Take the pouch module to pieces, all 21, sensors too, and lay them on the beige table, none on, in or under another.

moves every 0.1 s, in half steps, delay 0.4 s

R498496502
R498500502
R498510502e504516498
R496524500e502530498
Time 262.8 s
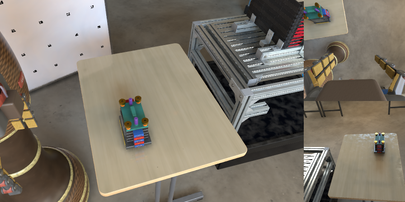C548 R437611311499600500519501402132e386466363

R496536502e504542498
R498544502e506546495
R498548502e508548495
R498546500e506546495
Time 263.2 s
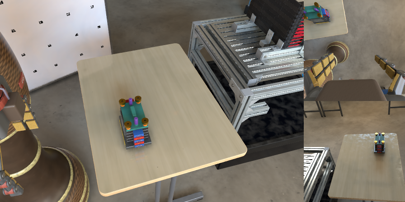C548 R437614311499600501519501402132e386469363

R496540500e504544498
R496536502e502542498
R496532502e502540500
R498534502e504542498
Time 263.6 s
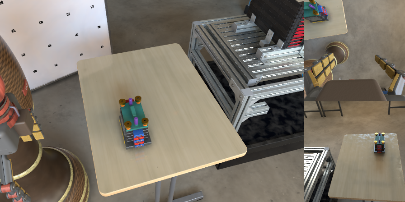C548 R438625311499600501519501402132e387479362

R498536502e504542498
R498538502e504542498
R498534502e502540500
R496536502e502542498
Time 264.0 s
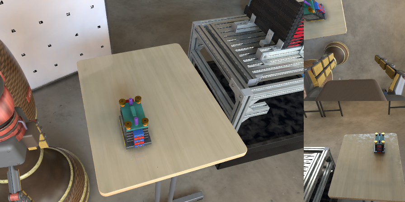C548 R437632311499600500519501402132e387486362

R496534502e502542498
R496534500e502542498
R498526500e500538502
R498516502e500528502
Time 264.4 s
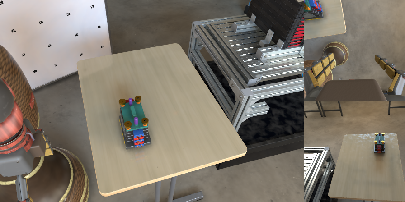C548 R437642311499600500519501402132e387497362

hold
hold
hold
hold
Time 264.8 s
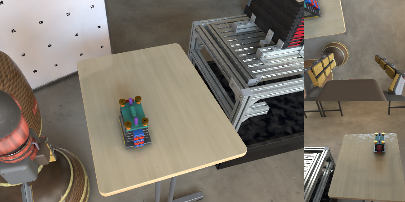C548 R437649311499600501519501402132e386504363

hold
R510502519500504498460
R526506539498510498460
R541508562498512498460
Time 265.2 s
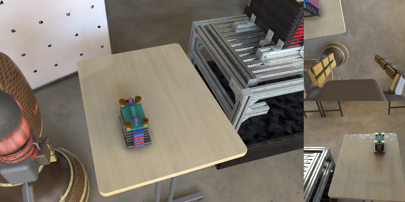C548 R437649311499600501519501402132e386504363

R551510577500514500500
R555514583502514500460
R557516584502516498460
R557514584502516498460
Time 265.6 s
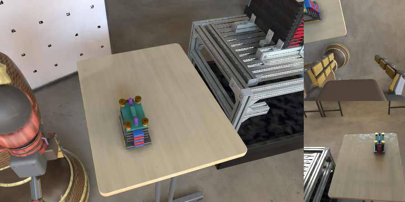C548 R443650319500600499513499401131e389504366

R558514586502516498460
R558514586502518498460
R558514586502518498460
R557514584502518498460
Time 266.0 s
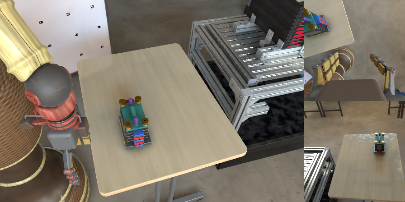C548 R456654337499600499501499400099e396506373

R559514584502518498460
R560514586502518498467
R557514584502516498500
R553512577502514498500
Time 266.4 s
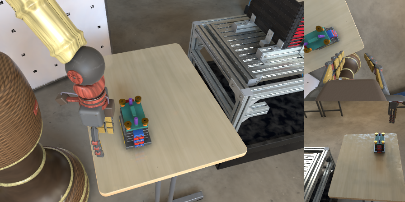C548 R469658355500600499487499401062e405509380

R546508567502514498500
R534506553502514498500
R524504538502512498500
R512502521
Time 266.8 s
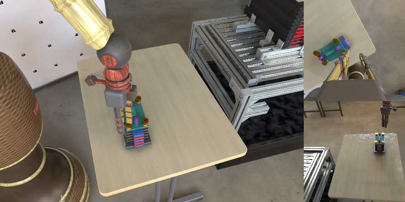C548 R482662373500600499475499403029e413514388

hold
R498496500502500500500
hold
hold
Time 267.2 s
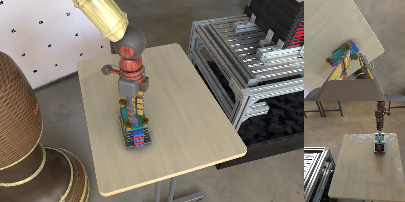C548 R488663381500600499467499405030e417516392

R498498500
hold
R496496500
hold
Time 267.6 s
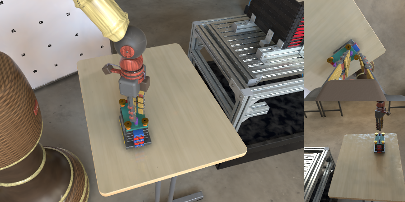C548 R488663381500600500467500405030e417516392

hold
R498496500
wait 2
R497506512
R496518523
R494532521
R496540515
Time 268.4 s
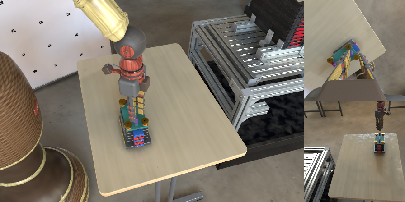C548 R488663381500600500467500405030e417516392

R499534506
R500520502
R498508500
hold
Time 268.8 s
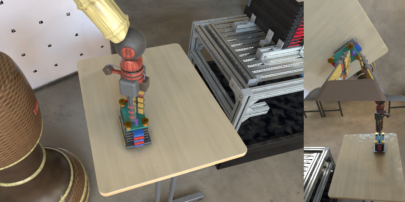C548 R487669385500600500467500405030e420520393

hold
hold
R498498500500500500477
hold
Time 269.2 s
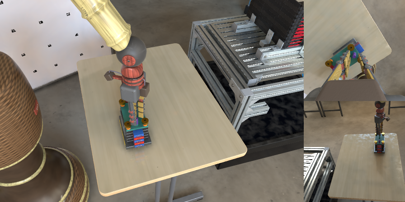C548 R488673385500600500467500405030e422521393

R498496500
hold
hold
hold
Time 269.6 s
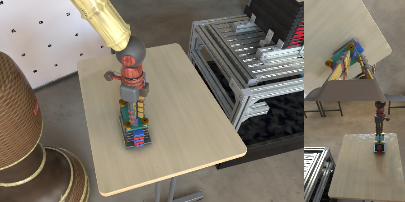C548 R487673385500600500467500405030e422522393

hold
hold
hold
hold
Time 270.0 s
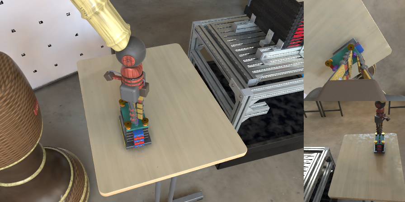C548 R487673385500600500467500405013e422521393

R498494500
R498484500
R498472500
R498454500
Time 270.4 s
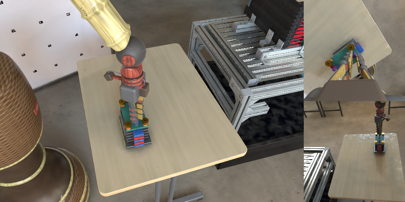C548 R487673385500600500467500405012e422521393

R500442498
R506440479500506500500
R513450456500514502500
R524468429500518502500
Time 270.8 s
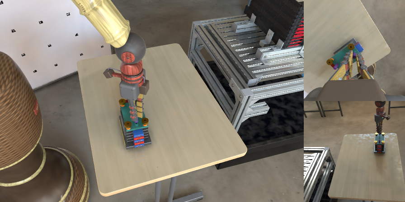C548 R487668385500600500467500405011e419518393

R531490412500520500500
R531512412500522500500
R528530421498522498500
R518558446498522498500
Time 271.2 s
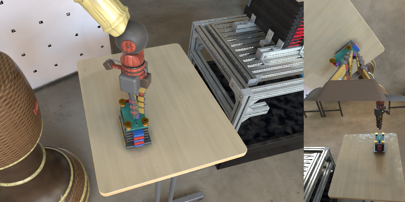C548 R491658376500600500459500409011e416515389

R509580473498524498500
R501594490498524498500
R500596500498522498500
R496594502498520498500
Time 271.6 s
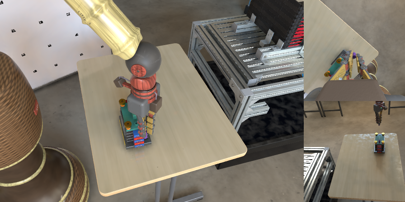C548 R497665360499600501445501417011e423523380

R496586504498518498500
R496570504500516498500
R498554504500512498500
R498534502500508498500
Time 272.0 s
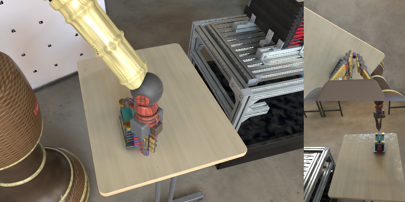C548 R497686358499600500431499427011e432536377

R496520502
R498506502500500498500
hold
hold
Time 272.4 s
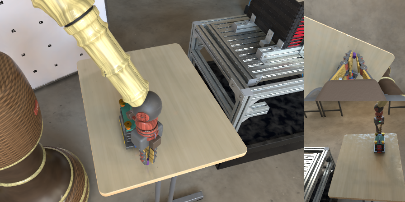C548 R497699358499600500425499434011e437545376

R498498502500500500519
hold
hold
hold
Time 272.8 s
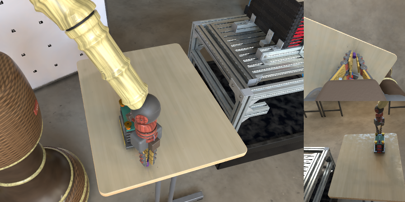C548 R497700358500600500425500434011e437546376

hold
hold
hold
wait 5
R498484500
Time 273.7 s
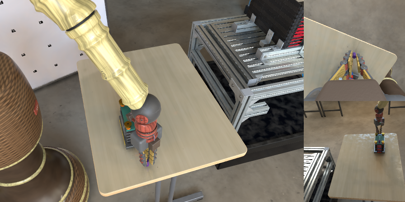C548 R497700358500600500425500434018e437546376

R498464500
R498438502500502500500
R498414502500506500500
R498400502500510500500
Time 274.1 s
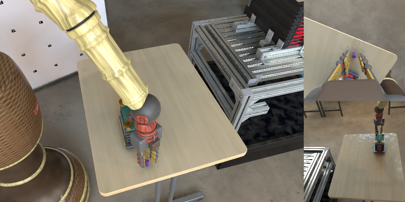C548 R497700358500600500425500434030e436545376

R496396502500514500500
R492404515500516500500
R488418534500518502500
R480444560500520502500
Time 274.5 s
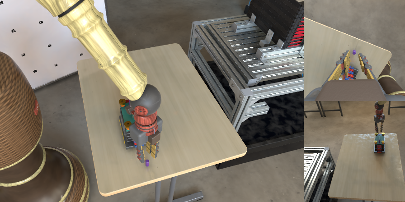C548 R497686358500600500423500436030e430534378

R473472583500520502500
R466492596500520502500
R466498598502520500500
R466500598502520500500
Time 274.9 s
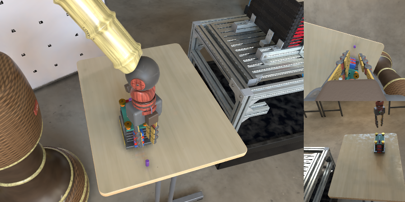C548 R496667363501600500415500447030e422522384

R464502598502520500500
R470502592502520500500
R471500582502518502500
R477500569502516502500
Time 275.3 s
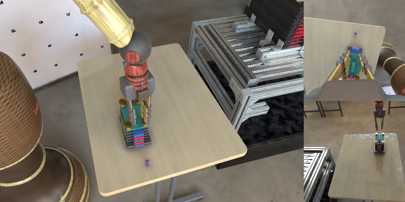C548 R489666384501600499408500460030e418518394

R482500552502514500500
R489498531502510500500
R493496513
hold
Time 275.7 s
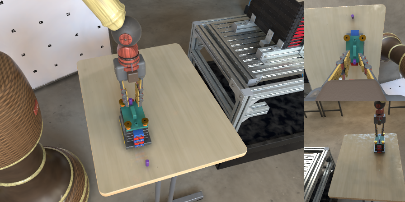C548 R483667403500600499404500474030e416516403

hold
hold
hold
R500512498
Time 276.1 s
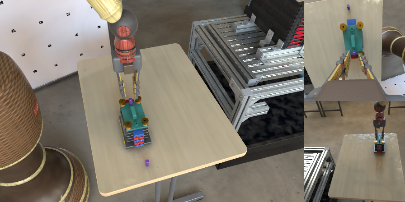C548 R481667409500600500402500479030e415515406

R500526498
R500530498
R500522500
R498510498
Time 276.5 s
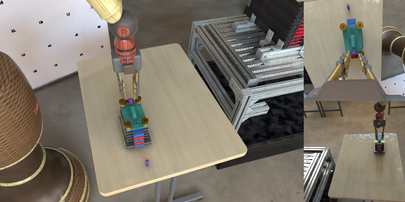C548 R481667409500600500402500479030e415515405

R498500498
hold
hold
R498498500500502500476
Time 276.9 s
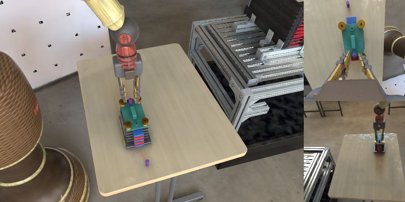C548 R482673409500600500402500479030e419519406

hold
hold
hold
hold
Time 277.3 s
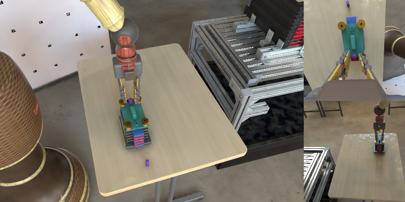C548 R482673409500600500402500479030e419519406

hold
hold
hold
hold
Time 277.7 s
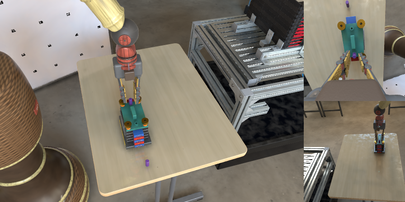C548 R482673409500600500402500480024e419519406

hold
hold
hold
R500492498
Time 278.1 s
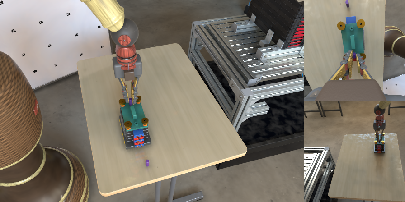C548 R482673409500600500402500480011e419519406

R500468500
R496442502
R486436520500506498500
R474448539500512500500
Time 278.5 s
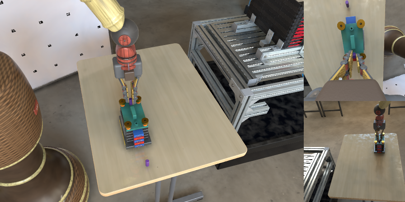C548 R482673409500600500402500480011e419519406

R463470564500516502500
R454488579500520502500
R453508584500522500500
R454524577502522500500
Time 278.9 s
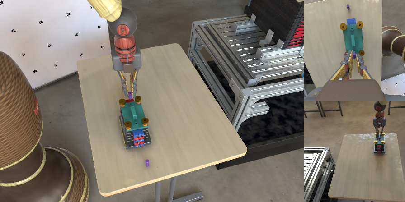C548 R481664410501600500402501482011e413513406

R466548556502524500500
R479574532502524500500
R489592513504524502500
R496596502502524500500
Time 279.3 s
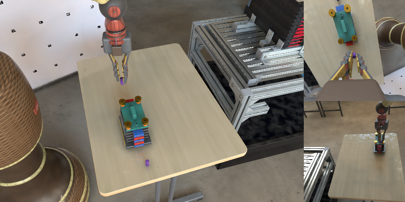C548 R471662428501600499400501498011e407510416

R500592496502522498500
R498584496502518498500
R498568496502516498500
R498552496500512498500
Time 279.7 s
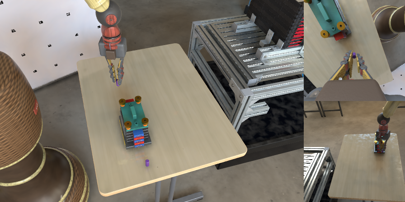C548 R467679435499600499401499516011e416521421

R500536496500508498500
R500522498
hold
hold
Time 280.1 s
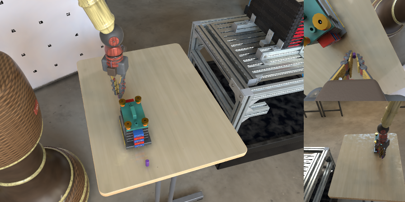C548 R467696435500600500404500529011e424533424

R500498498
hold
hold
hold
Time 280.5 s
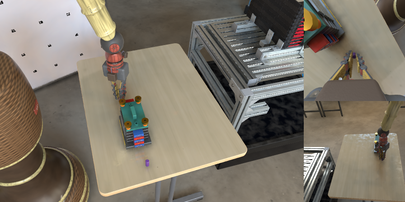C548 R467700435501600499405501531011e425535424

R498498498500500500525
hold
hold
hold
hold
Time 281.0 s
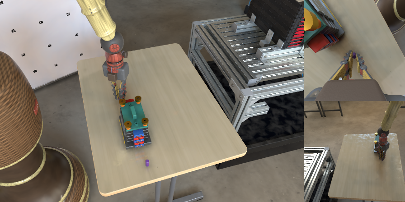C548 R467700435500600499405500531011e425535424

hold
hold
hold
R500494498
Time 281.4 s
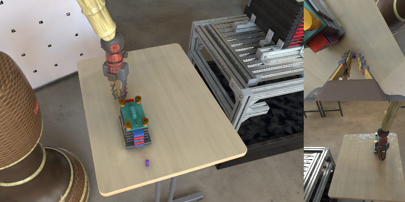C548 R467700435500600499405500531029e425535424

R498478498
R498456498
R498426498502506500500
R498404496502514500500
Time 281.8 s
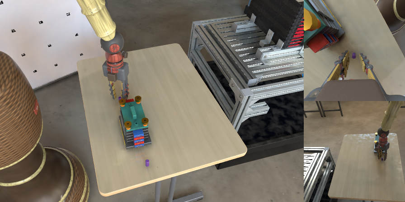C548 R467700435500600499405500531036e425535424

R499394492500522500500
R502398482500528502500
R511424455500532502500
R518456424500534502500
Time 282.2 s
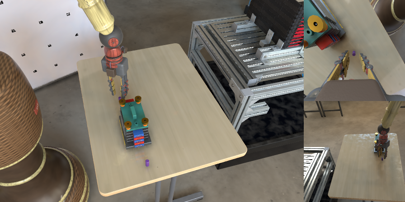C548 R467689435501600500406501534036e418524422

R522482409500532502500
R524496409500532500500
R518502424498530500500
R512502442498524500500
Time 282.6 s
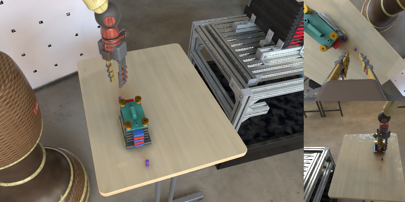C548 R468671431501600500414501551036e411515417

R505500467498514500500
R499498488498506500500
hold
R498498500
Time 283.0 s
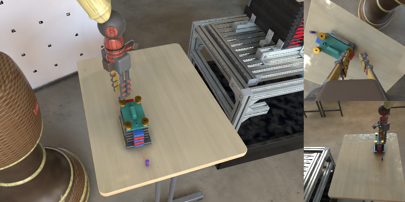C548 R473670411500600501430500571036e413515406

hold
R498510498
R498524500
R498528500
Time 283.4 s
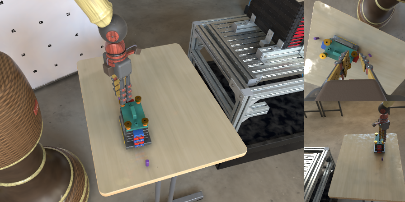C548 R474670409500600500433500574036e413515405

R500522500
R500512498
hold
hold
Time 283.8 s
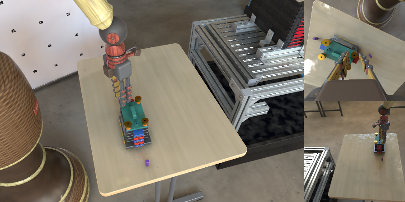C548 R473674409500600500433500574036e416518406

hold
R498498500500500500484
hold
hold
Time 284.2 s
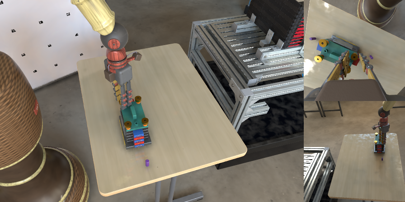C548 R474677409500600500433500574036e417519406

hold
hold
R498496498
R498496498500500500493
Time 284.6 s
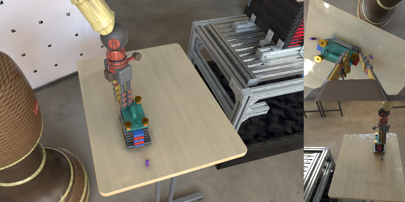C548 R474677409500600500433500574036e417519406

hold
R498496498500496500500
R498496498500462500500
R498496498500420500500
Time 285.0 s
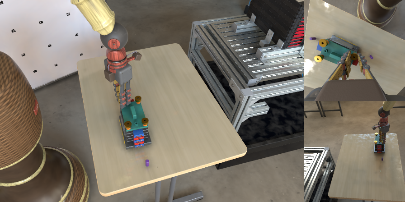C548 R474677409500600500433500574023e417519406

R498496498500398500500
R498496498500392500500
R498496498500390500500
R498494498498390500500
